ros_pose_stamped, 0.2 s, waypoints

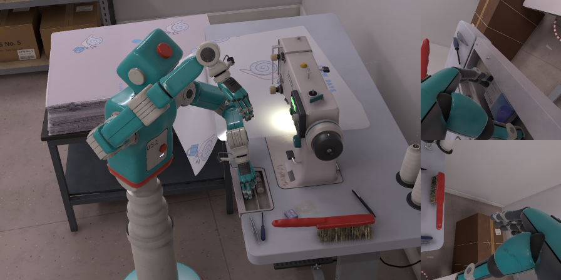R 386 22 1159, 0 0 -100, 100 0 0, 63, tips 10 -8 81, 14 69 82, 3 70 83, -8 70 80, -19 69 68. L 308 148 752, 12 12 -99, -71 71 0, 59, tips 10 3 82, 16 -65 83, 4 -66 83, -6 -26 43, -14 -26 39. Camera 1215 -1021 2114, -52 59 -62, 77 63 -6
right_pose: {position: {x: 0.3865, y: 0.0220, z: 1.1595}, orientation: {x: 0.707, y: 0.707, z: 0.000, w: 0.002}}
right_gripper: {position: 0.0634}
right_thumb: {thumb_x: 0.0098, thumb_y: -0.0076, thumb_z: 0.0813}
right_index: {index_x: 0.0139, index_y: 0.0694, index_z: 0.0821}
right_middle: {middle_x: 0.0026, middle_y: 0.0698, middle_z: 0.0827}
right_ring: {ring_x: -0.0083, ring_y: 0.0701, ring_z: 0.0803}
right_little: {little_x: -0.0186, little_y: 0.0686, little_z: 0.0676}
left_pose: {position: {x: 0.3079, y: 0.1484, z: 0.7518}, orientation: {x: -0.382, y: 0.920, z: 0.032, w: 0.079}}
left_gripper: {position: 0.0591}
left_thumb: {thumb_x: 0.0101, thumb_y: 0.0033, thumb_z: 0.0820}
left_index: {index_x: 0.0156, index_y: -0.0654, index_z: 0.0826}
left_middle: {middle_x: 0.0042, middle_y: -0.0660, middle_z: 0.0828}
left_ring: {ring_x: -0.0063, ring_y: -0.0265, ring_z: 0.0434}
left_little: {little_x: -0.0143, little_y: -0.0255, little_z: 0.0391}

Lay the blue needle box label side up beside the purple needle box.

right_pose: {position: {x: 0.3865, y: 0.0220, z: 1.1595}, orientation: {x: 0.707, y: 0.707, z: 0.000, w: 0.001}}
left_pose: {position: {x: 0.3080, y: 0.1484, z: 0.7520}, orientation: {x: -0.382, y: 0.920, z: 0.032, w: 0.079}}
left_gripper: {position: 0.0485}
left_thumb: {thumb_x: 0.0101, thumb_y: -0.0027, thumb_z: 0.0825}
left_index: {index_x: 0.0155, index_y: -0.0614, index_z: 0.0831}
left_middle: {middle_x: 0.0042, middle_y: -0.0631, middle_z: 0.0828}
left_ring: {ring_x: -0.0063, ring_y: -0.0266, ring_z: 0.0434}
left_little: {little_x: -0.0139, little_y: -0.0254, little_z: 0.0384}
